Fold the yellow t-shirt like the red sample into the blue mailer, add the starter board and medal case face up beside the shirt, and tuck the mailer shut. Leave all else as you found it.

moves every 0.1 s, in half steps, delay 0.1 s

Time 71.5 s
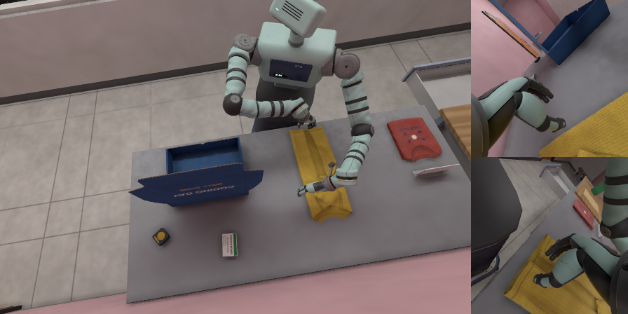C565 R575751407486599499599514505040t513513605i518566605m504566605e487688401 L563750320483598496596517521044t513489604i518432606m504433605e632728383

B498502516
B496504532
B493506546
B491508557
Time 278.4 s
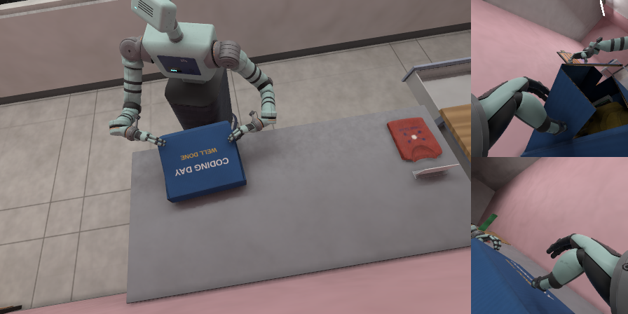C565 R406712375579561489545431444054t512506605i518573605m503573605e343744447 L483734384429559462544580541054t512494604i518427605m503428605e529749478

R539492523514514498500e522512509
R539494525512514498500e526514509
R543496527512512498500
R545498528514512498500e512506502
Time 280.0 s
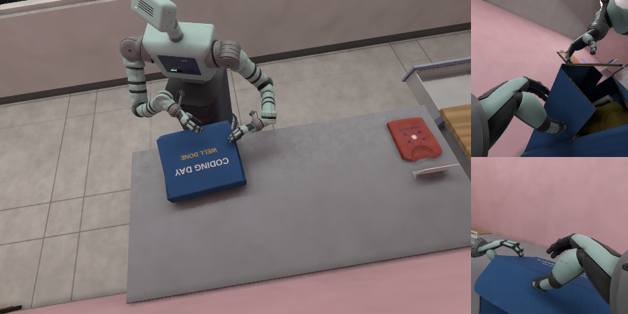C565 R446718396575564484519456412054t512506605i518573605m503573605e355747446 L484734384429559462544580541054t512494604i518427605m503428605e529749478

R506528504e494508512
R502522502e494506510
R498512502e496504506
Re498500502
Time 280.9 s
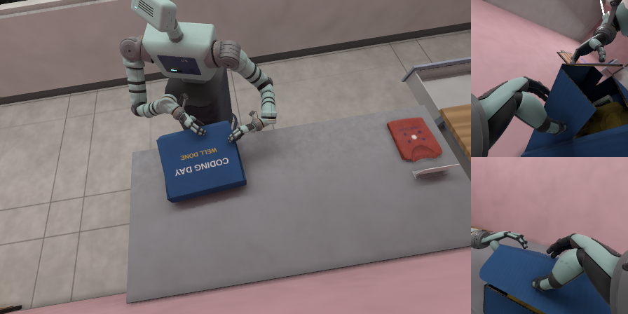C565 R448725396575564484519456412054t512506605i518573605m503573605e353748448 L484734384429559462544580542054t512494604i518427605m503428605e529749478

L514462486506494494500
L511452476510492492500t500497500i500504500m500503500
L509448466514488488500t500495500i500506500m500505500
L507452460518486487500t500495500m500505500
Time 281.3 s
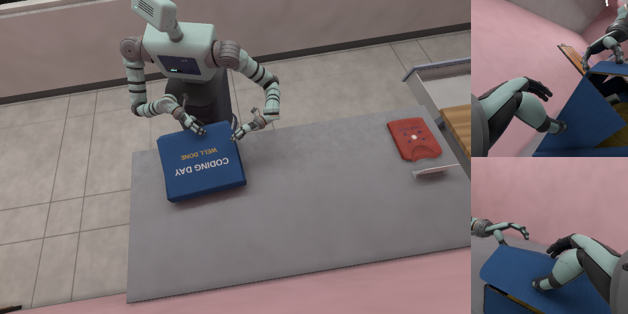C565 R448725397575564484519456412054t512506605i518573605m503573605e353748448 L487726380434565463546574549052t512493604i518429605m503429605e536742474

L503468458519486485500t500495500i500505500m500505500
L497486458519486485500t500495500i500505500m500505500
L493496460518486487500i500505500m500505500
L491496460518486487500t500496500i500505500m500505500
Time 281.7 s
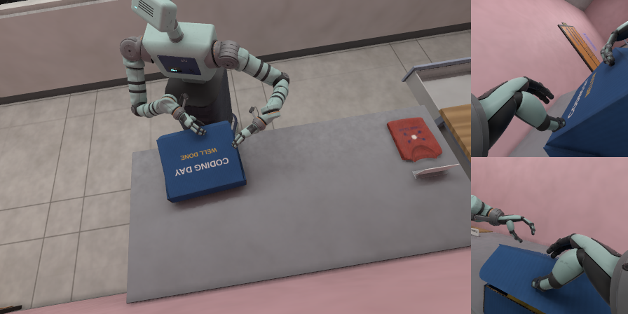C565 R448725396575564484519456412054t512506605i518573605m503573605e353748448 L488721370445577468548561564039t513487604i518436605m503435605e547728463

L487498460517486485500t500496500i500504500m500505500
L483500459517486485500t500496500i500504500m500505500
L479500459519486485500t500496500i500504500m500505500
L479500459519486485500t500496500i500504500m500505500
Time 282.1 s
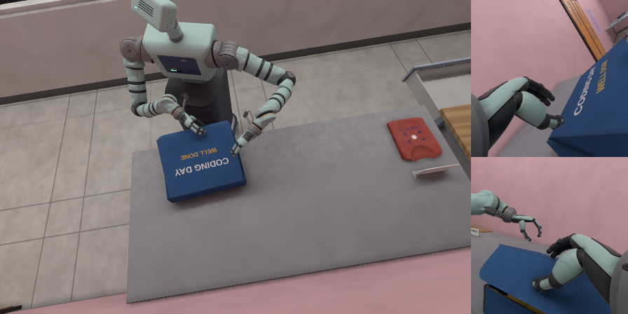C565 R448725396575564484519456412054t512506605i518573605m503573605e353748448 L486722361457586474546546576030t513483604i518441605m503441605e551715452

L477502459519486485500t500496500i500504500m500505500
L477502457519486485500t500495500i500504500m500505500
L477502457517486485500t500495500i500504500m500505500
L477504455517486485500t500495500i500504500m500505500
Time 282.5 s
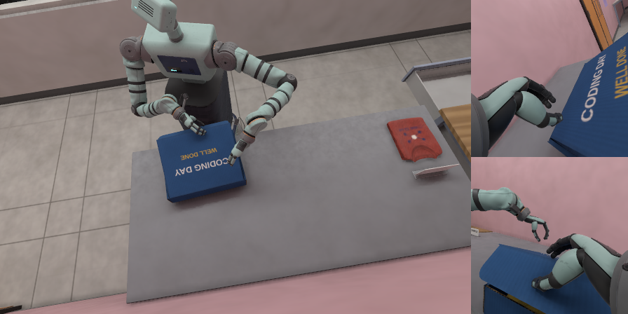C565 R448725396575564484519456412054t512506605i518573605m503573605e353748448 L481723351469594484542529586020t513478605i518446605m503447605e549704438

L478504453519486485500t500495500i500504500m500505500
L476504453519486485500t500495500i500504500m500506500
L472508451519486485500t500495500i500504500m500506500
L470512447519486485500t500495500i500504500m500506500
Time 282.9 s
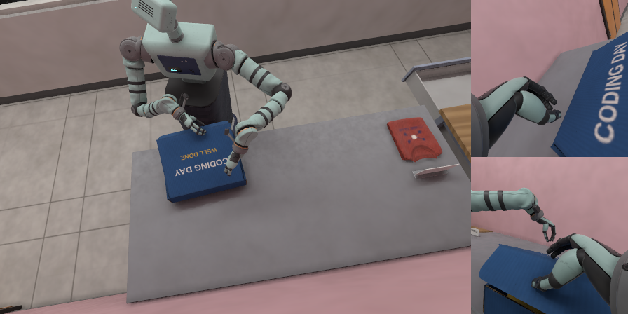C565 R448725396575564484519456412054t512506605i518573605m503573605e353748448 L477725341480598495535512593008t513473605i518450605m503453606e541701423

L470516447519486485500t500495500i500505500
L468518447517486485500t500495500i500505500
L466522449517488485500t500495500i500505500
L466526453517488485500t500497500i500503500
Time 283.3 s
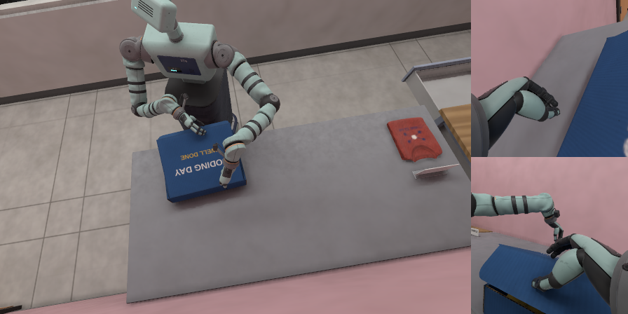C565 R448725396575564484519456412054t512506605i518573605m503573605e353748448 L472729329491599508525495597000t513467605i518455605m503458606e526701409

L467528457517488485500t500495498i500504499m500502499
L469528463515490484500t501489496i499508497m500504498
L479518479508494490500t502483493i499511495m501505497
L490504496502498496500t501492497i499506497m500502498
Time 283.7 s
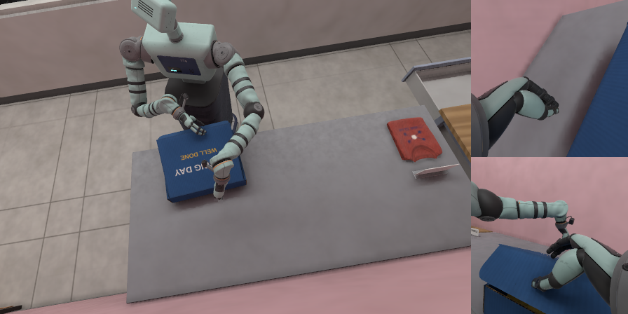C565 R448725396575564484519456412054t512506605i518573605m503573605e353748448 L466736320500598520516481597000t513464604i518458605m503460605e508699398

L498498504t501498499i499502499m500500499
Lt500499499i499501499m499500500
Lm500500501
Li500502499m500501500
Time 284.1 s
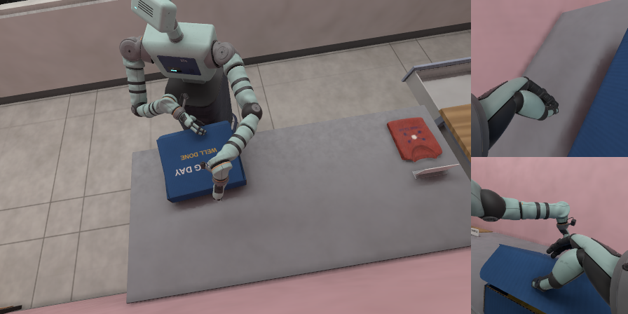C565 R448725397575564484519456412054t512506605i518573605m503573605e353748448 L466736319500598520515480597000t512464604i518457605m503459605e506699397

L496496504
L494496504
hold
hold
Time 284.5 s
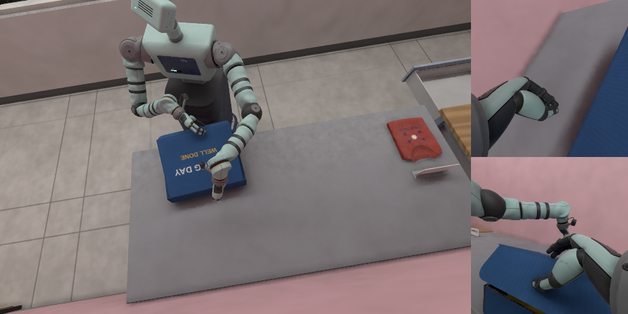C565 R448725396575564484519456412054t512506605i518573605m503573605e353748448 L465736319500598520516480597000t512464604i518457605m503460605e506699397

hold
L486524488504496496500
L477552475506494494500
L481560481504496496500
L490554496502498496500t501497500i499503500
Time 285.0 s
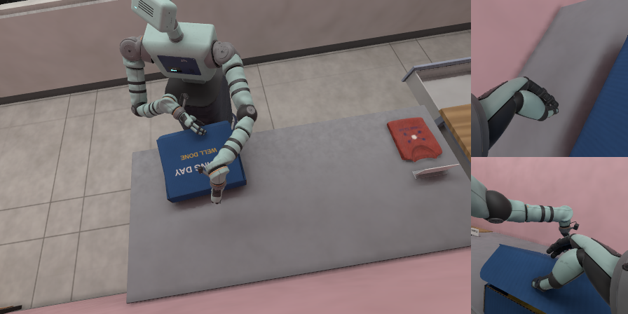C565 R448725397575564484519456412054t512506605i518573605m503573605e353748449 L463742316502597523513477596000t512464604i518457605m503460605e498700395

R500498500 L496542506
R502498498498500498500 L498528510i499503499
R502500494 L500514508
R500502490498502500500 Lm501500500
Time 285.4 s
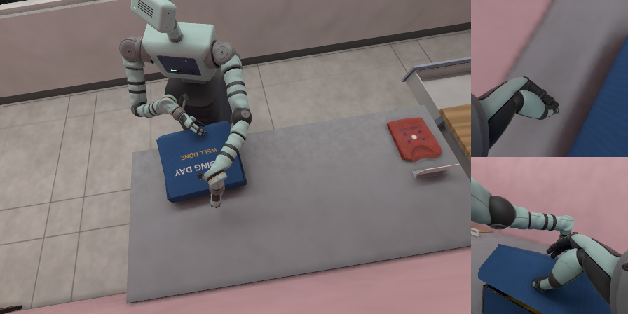C565 R448725396576563484519455413054t513506605i518573605m503573605e353748449 L462752316503597524512476596000t512465604i517457606m503460605e495704395

R500502486496502500500 Lt500497499i501501500
R503502484496500500500
R503502484
R503500482498500500500t498502500
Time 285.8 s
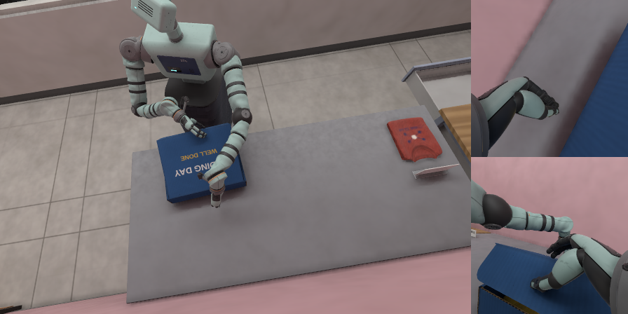C565 R449726393576563483518454413055t514505605i518573605m503573605e353748448 L462753316503597524512476596000t512465605i518458606m504459605e495705396

R503498482t498503499
R503498482498500498500
R501500484496500498500t497503499 Li499502499
R500500486
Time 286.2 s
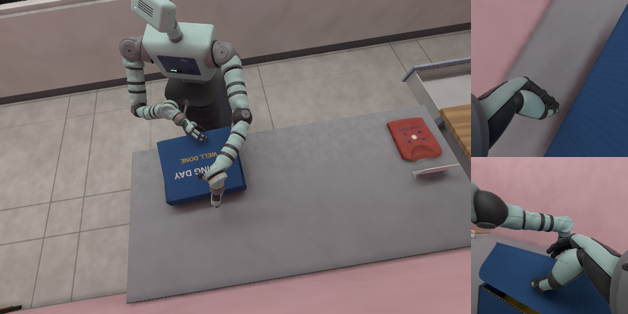C565 R449726388576562482518453414055t514505604i518573605m503573605e354746446 L462753316503597524512476596000t512465604i519457606m504459605e495705396

R502500488496500500500m500499500 Lt500497499
R502500490 L498496504t500496499i500503499
hold
Rt497503501
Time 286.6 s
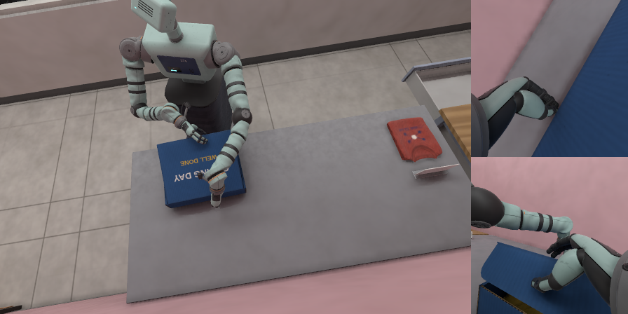C565 R450727385576562481518451415055t514506604i518573605m503573605e354745445 L462753316503597524512476596000t512465604i518457606m504459605e495705396

Rm500499500
Rt496503501
hold
Rt497502500
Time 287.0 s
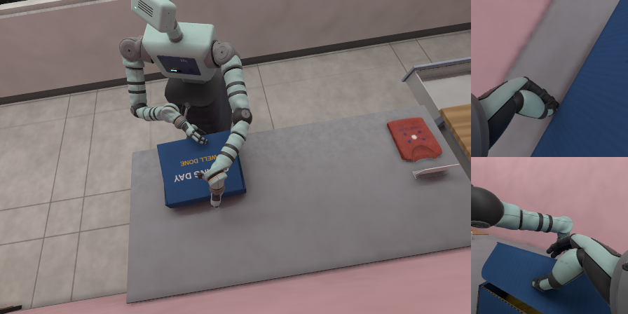C565 R450727385576562481518451415054t513506605i518573605m504573605e354745445 L462753316503597524512476596000t512464604i519457606m504459605e495705396

L500496502
L502494502
Rm500498499
L500496504
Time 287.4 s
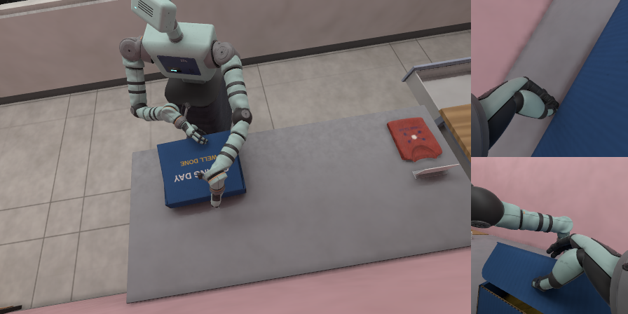C565 R450727385576562481518451415054t512506605i518573605m504573605e354745445 L462753316503597524512476596000t512464604i519457606m504459605e495704396

hold
Rt498501499
hold
Rm500499500
hold
Rm500499501
hold
hold
Rm499499500
hold
hold
hold
Rt499502500m500499500
hold
hold
Rt499502501
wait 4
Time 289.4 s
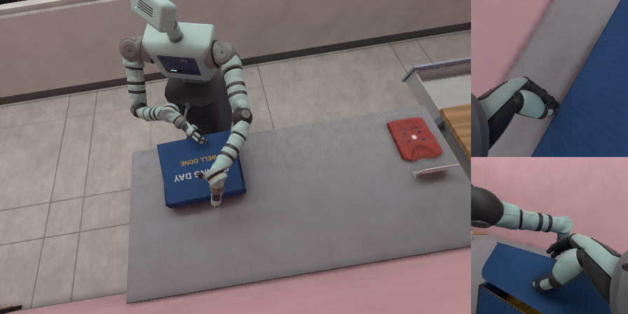C565 R450727385576562481518451415054t513506605i518573605m504573605e354745445 L462753316503597524512476596000t512464604i519457606m504459605e495704396

hold
hold
hold
Rt500501499m501499500
hold
hold
hold
hold
Rm499500500
Rt499502500
hold
hold
hold
hold
Rt498502501
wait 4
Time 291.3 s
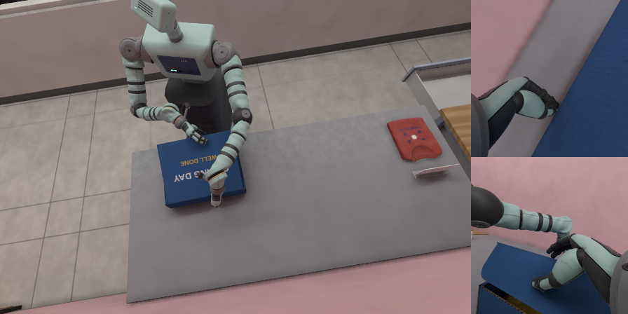C565 R450727385576562481518451415054t513506604i518573605m503573605e354745445 L462753316503597524512476596000t512464604i519457606m504459605e495704396

hold
Rt498502499
Rm500499499
hold
hold
hold
hold
Rm500500501
hold
hold
hold
Rm500499500
hold
hold
Rt498503501
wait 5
Rt498502499
hold
hold
hold
Rt499502500
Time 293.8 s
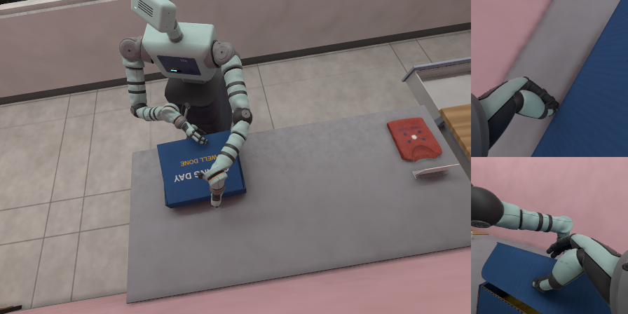C565 R450727385576562481518451415054t513506605i518573605m503573605e354745445 L462753316503597524512476596000t512464604i519457606m504459605e495704396

hold
hold
hold
Lt500497499
hold
hold
hold
Rm500499499
hold
hold
hold
hold
Rm500500501
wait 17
Rt499502501
hold
Rm500499499
hold
hold
Rt499502499
hold
hold
Rt499501500m500499501
hold
hold
hold
hold
hold
Rm501500500
hold
hold
Rm499500500
hold
hold
R500498500498504500500e500498498
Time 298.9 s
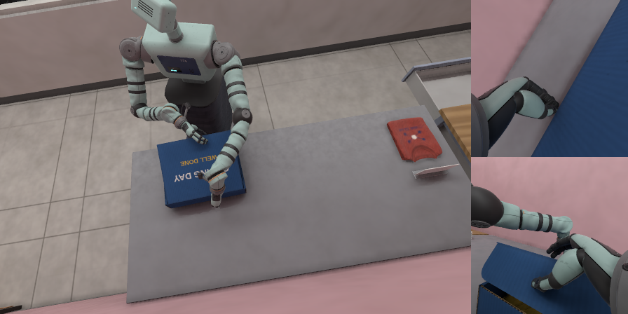C565 R450727385576562481518451415054t513506605i518573605m504573605e354745445 L462753316503597524512476596000t512464604i519457606m504459605e495704396

R502500498496508500500e504500500
R502504496496506500500
R502506492494502498500t499502499e494496496
R502510490492500498500e492496496
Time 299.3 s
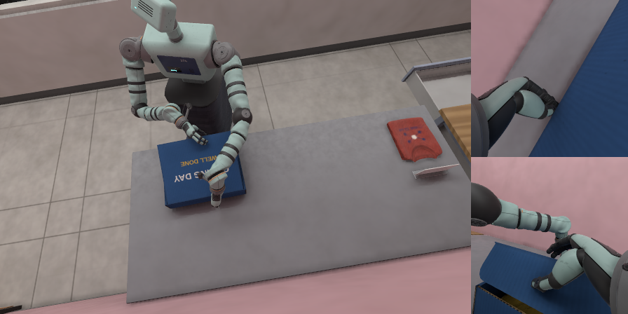C565 R450728384576561476515449415055t513505605i518573605m503573605e355746445 L462753316503597524512476596000t512464604i519457606m504459605e495704396

R502512490492500500500e496502502
R500512492492500500500e500504506
R500514492492500498500t498503500e500506508
R500512494492500498500e502506506 Li499503499
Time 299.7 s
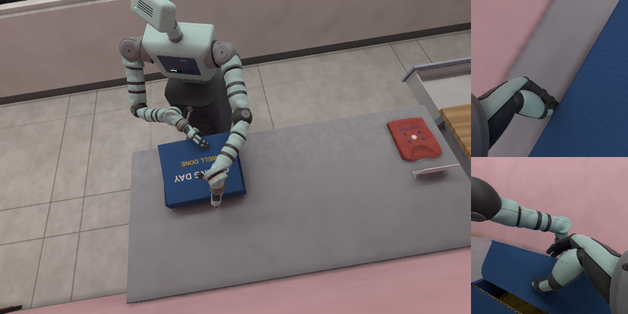C565 R451730382576559473515444418055t514505604i518573605m503573605e354746445 L462753316503597524512476596000t512464604i519457606m504459605e495704396

R500510496492502500500t497504501e502506506
R500506498e502504504 Li499503499
Rt496505501
hold
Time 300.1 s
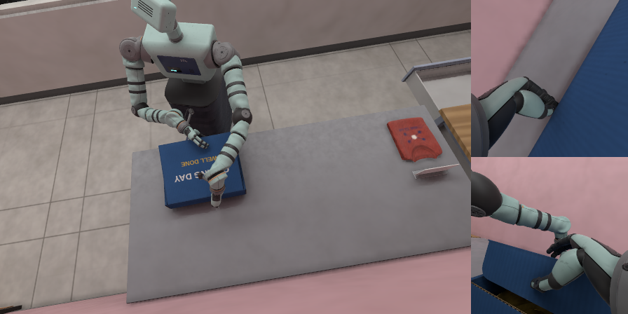C565 R451732381576557471514441420055t514505604i518573605m503573605e354747447 L462753316503597524512476596000t512463604i518456606m504458605e495704396

hold
Li500503499
Rt496505500
hold
hold
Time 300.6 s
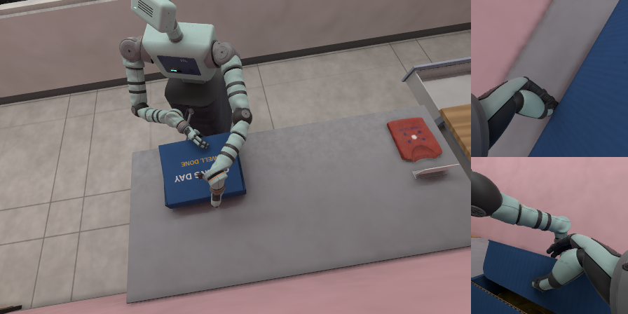C565 R451732381576557471514441420054t513506605i518573605m503573605e354747447 L462753316503597524512476596000t512463604i519457606m504458605e495704396

Lt500498499
Rt496505499
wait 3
R500502500496500498500
R498508502494500498500
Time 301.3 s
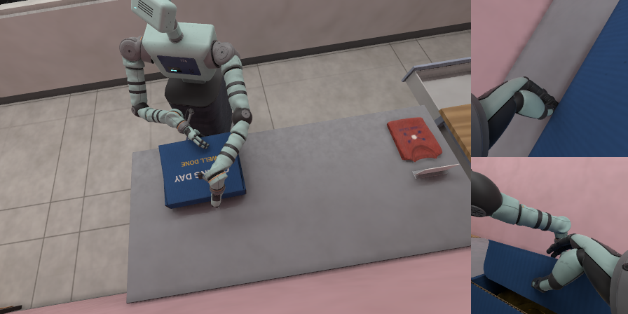C565 R451732381577557471514441421054t513506604i518573605m503573605e354747447 L462753316503597524512476596000t512463604i519456606m504458605e495704396

R498514504492500500500
R500516504490500500500t496504500
R500518504490500498500
R498518504490500498500
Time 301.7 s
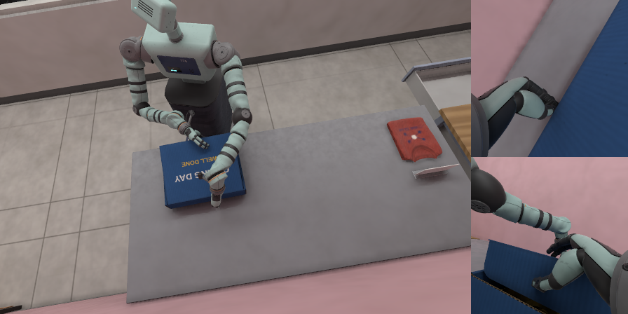C565 R451736382577555468513436424053t513507604i518573605m503573605e354750450 L462753316503597524512476596000t512463604i519456606m504458605e495704396

R498514502492500500500
R500510502494500500500
hold
hold
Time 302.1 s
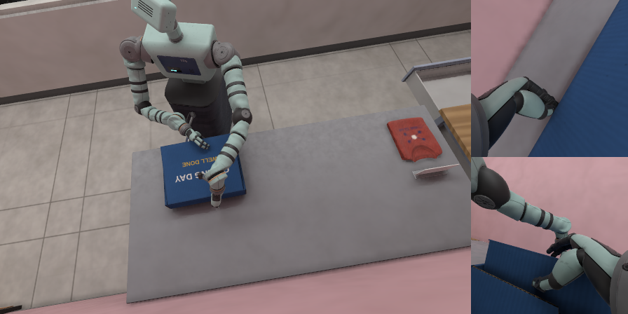C565 R451739383578553465513433427053t513507604i518573605m503573605e355752454 L462753316503597524512476596000t512463604i519456606m504458605e495704396

Rt496503501
hold
hold
R498496504506500500500
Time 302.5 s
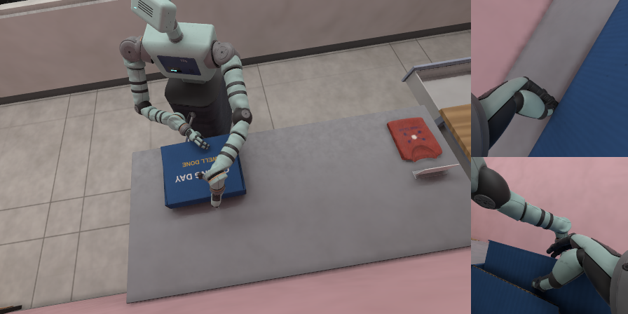C565 R451739383578553465513433427054t512506605i518573605m503573605e355752454 L462753316503597524512476596000t512463604i519456606m504458605e495704396

R498494508514500502500 Lt500499499
R498490510520502507500t497503499
R498488512522504511500
R499492516522506513500t499504499
